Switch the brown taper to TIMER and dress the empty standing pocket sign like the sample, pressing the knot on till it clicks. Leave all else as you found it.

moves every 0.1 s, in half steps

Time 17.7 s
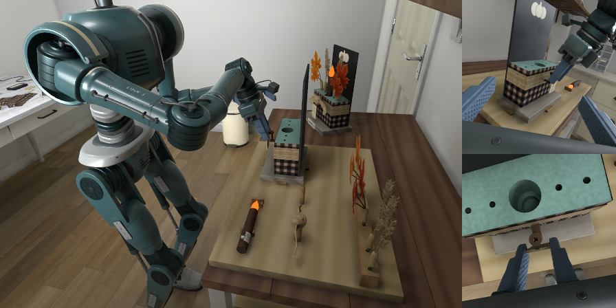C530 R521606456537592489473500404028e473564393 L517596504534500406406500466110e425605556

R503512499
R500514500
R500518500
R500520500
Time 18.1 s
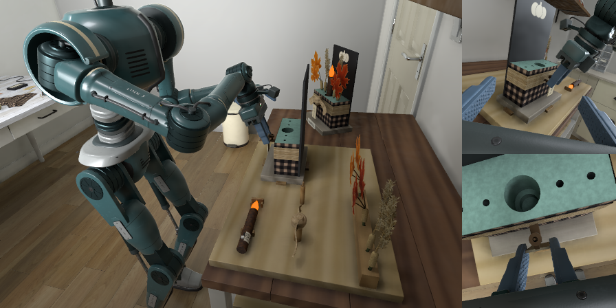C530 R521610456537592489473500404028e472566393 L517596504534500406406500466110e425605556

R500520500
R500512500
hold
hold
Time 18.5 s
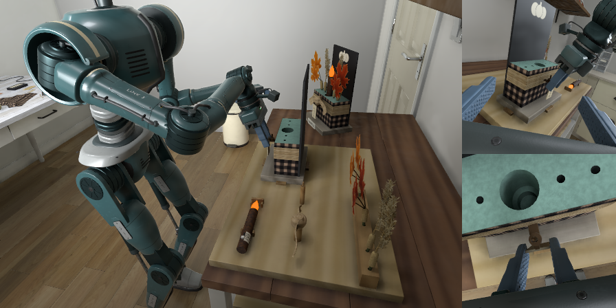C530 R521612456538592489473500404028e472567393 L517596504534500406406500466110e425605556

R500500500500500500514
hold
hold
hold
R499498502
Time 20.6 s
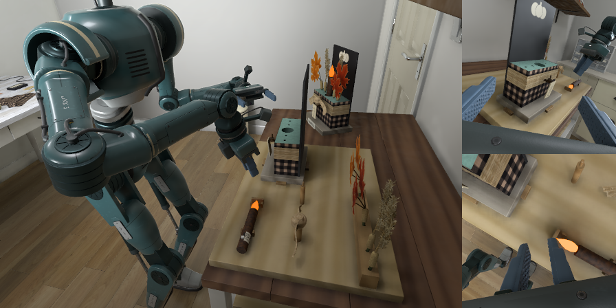C530 R506608410529594520547504412024e436556347 L517596504534500406406500466110e425605556

R516500424501462498500
R519498423501462498500
R521498423498462499500
R524496422498462499500
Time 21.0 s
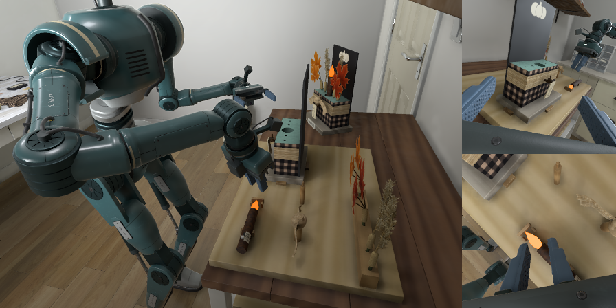C530 R510608394522593528569505428024e431553344 L517596504534500406406500466110e425605556

R529496425499462497500
R531494427498464496500
R536494426495464497500
R539492425497464498500
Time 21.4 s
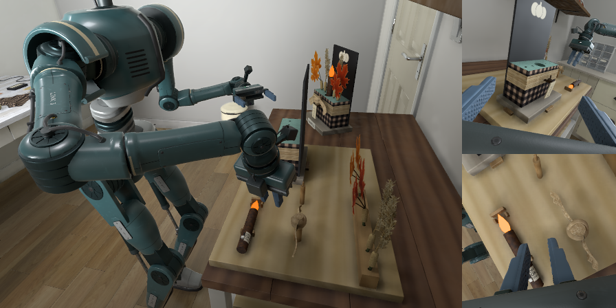C530 R516606378516594532586503449024e434552345 L517596504534500406406500466110e425605556

R540492428497464498500
R537494436497468498500
R529494450497474498500
R521496466497484498500
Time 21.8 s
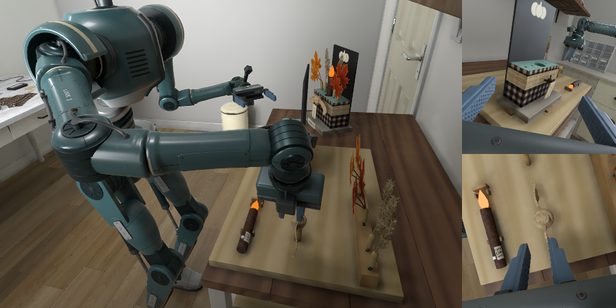C530 R524605365509594533595501470024e443551350 L517596504534500406406500466110e425605556

R510498482497492498500
hold
R500500500500500500500
hold
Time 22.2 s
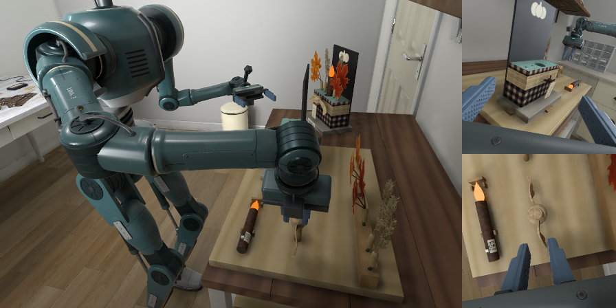C530 R525604362509594533596500473024e445551351 L517596504534500406406500466110e425605556

hold
R502518504500498500500
R505536511500496500500
R504548515500496500500
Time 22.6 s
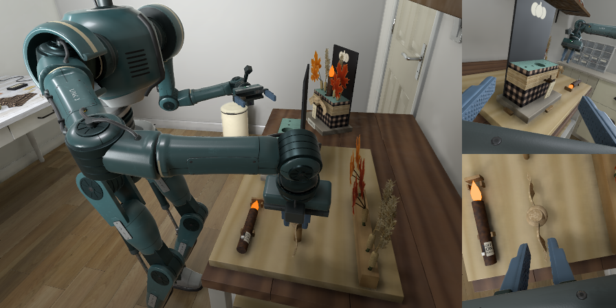C530 R526609364508594533597500475024e446552352 L517596504534500406406500466110e425605556

R506546516
R503542514500498500500
R502534511
R501518506
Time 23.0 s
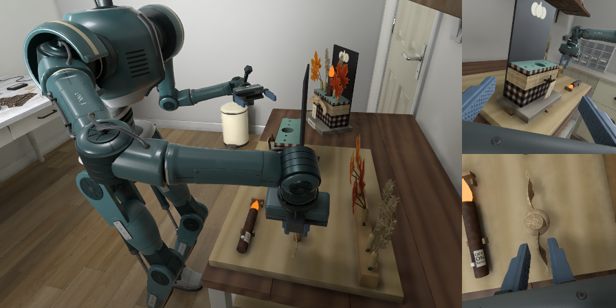C530 R526617367508594533597500476024e448556354 L517596504534500406406500466110e425605556

hold
hold
R500500500500500500476
hold
hold
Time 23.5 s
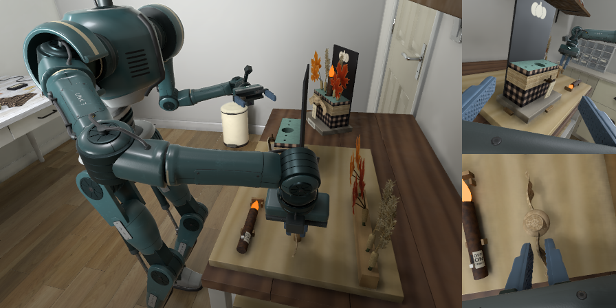C530 R526617367508594533597500476013e448556354 L517596504534500406406500466110e425605556

hold
hold
hold
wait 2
R500482500
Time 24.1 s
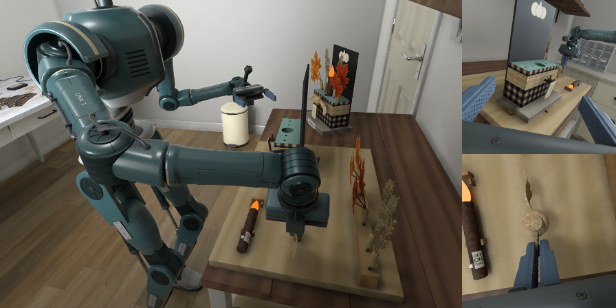C530 R527617367508594533597500476005e448556354 L517596504534500406406500466110e425605556

R497462505
R481448528505496503500e487476484
R463450554509492508500
R450456577511490512500
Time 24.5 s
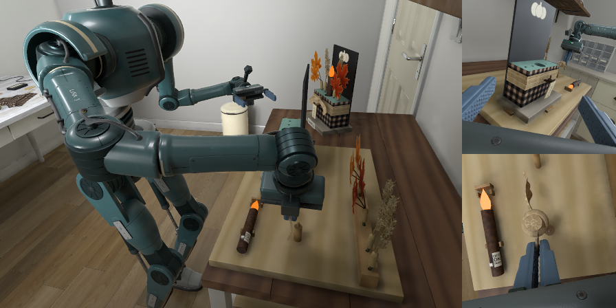C530 R523609372505593536598503478005e445552351 L517596504534500406406500466110e425605556

R442460591514488515500
R442464599514488515500
R448466600514490512500
R455468605510492510500
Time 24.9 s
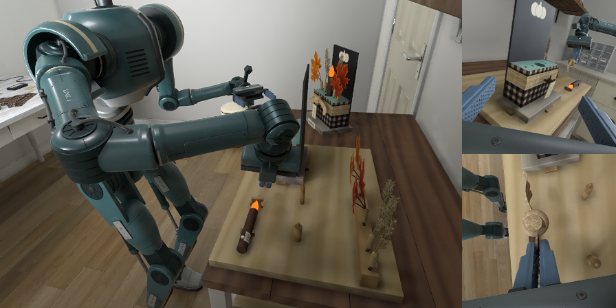C530 R512602389494590543598513486005e442552349 L517596504534500406406500466110e425605556

R463470608509492508500
R474474608505496506500
R485478611
R499484611500502500500
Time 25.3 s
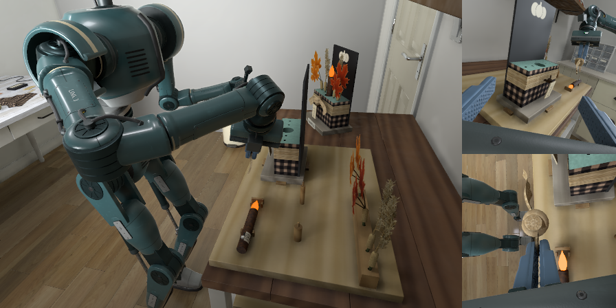C530 R505595415488587547598518490005e446553352 L517596504534500406406500466110e425605556

R514488611496506495500
R533496605490510490500e560490546
R549500599487514487500
R562506591484516484500
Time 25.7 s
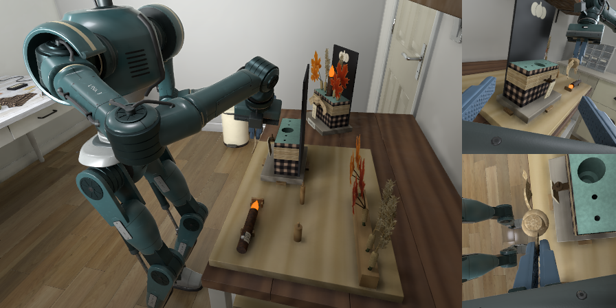C530 R511594437496591542598512483005e459552362 L517596504534500406406500466110e425605556

R563512575484518481500
R548522550489514485500
R526526525494508491500
R510518507
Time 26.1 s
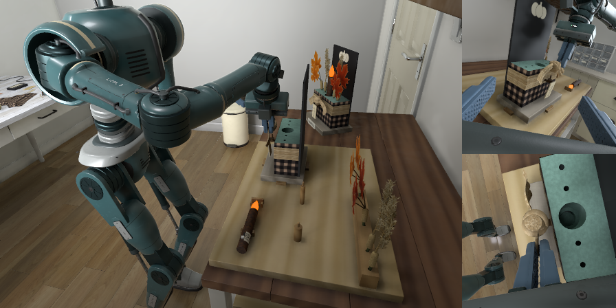C530 R521598449509594533596501473005e468551373 L517596504534500406406500466110e425605556

hold
R501502498
hold
hold
R499502497498500499500
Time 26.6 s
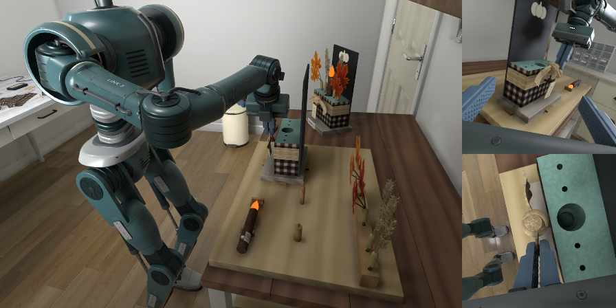C530 R521599449509594533596500473005e468552373 L517596504534500406406500466110e425605556

R499506497498500496500
R499508497
R498510499
R500510500
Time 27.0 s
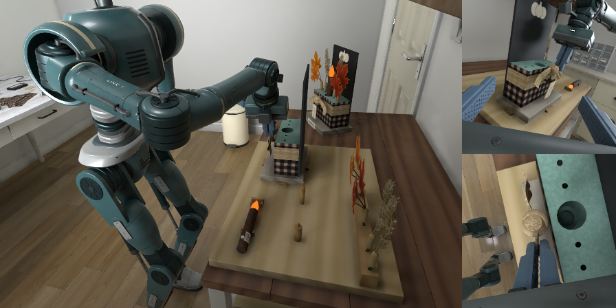C530 R521601448511594532596498473005e467552373 L517596504534500406406500466110e425605556

R500510500
R500506500
hold
hold
R500500500500502500510
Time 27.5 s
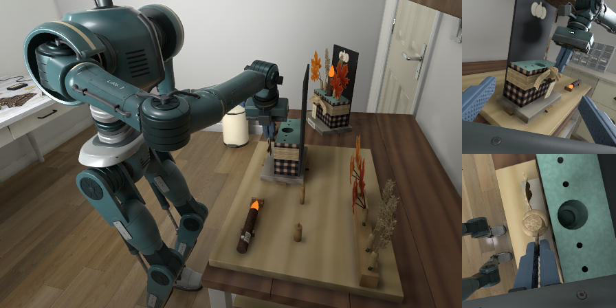C530 R521602448511594532596498473005e467553373 L517596504534500406406500466110e425605556

hold
hold
hold
R500498500
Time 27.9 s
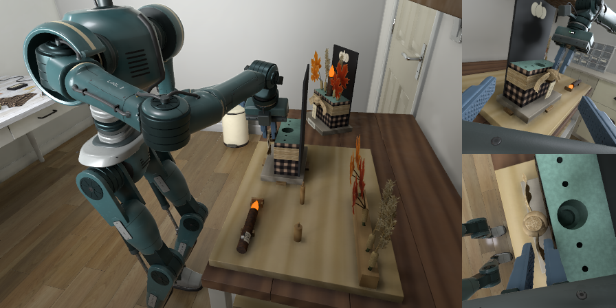C530 R521602448511594532596498472015e467553373 L517596504534500406406500466110e425605556

R500492500494500501500
R498484499489500502500
R500472500481498506500
R501466503476498510485
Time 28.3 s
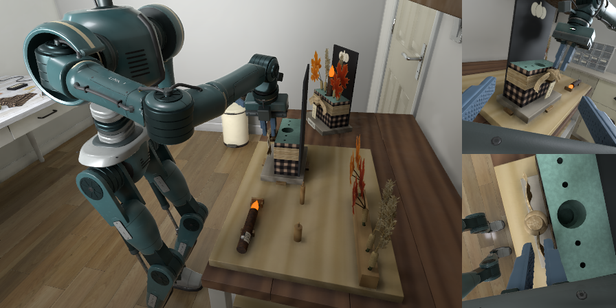C530 R521599448509596525596498473015e470549375 L517596504534500406406500466110e425605556

R506474519470500511500
R512488532470500511500
R513498538474500509500
R512506532478500507500
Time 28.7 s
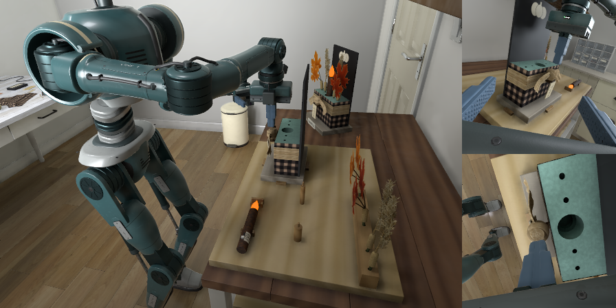C530 R523595454501600505596500473000e478542390 L517596504534500406406500466110e425605556

R506514519
R503520507
R500524500
R500522500
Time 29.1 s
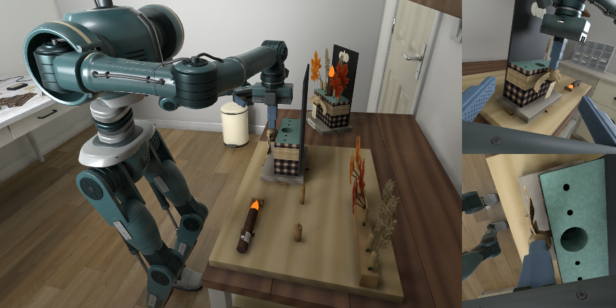C530 R524599456500600500596500473000e479543396 L517596504534500406406500466110e425605556

R500520500
R500526500
hold
hold
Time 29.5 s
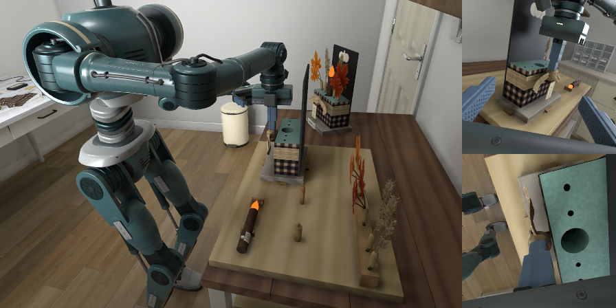C530 R524599456501600500596499473000e479543396 L517596504534500406406500466110e425605556

hold
R500510500
R498490496502500501538
R491466482
R481446460503500499500
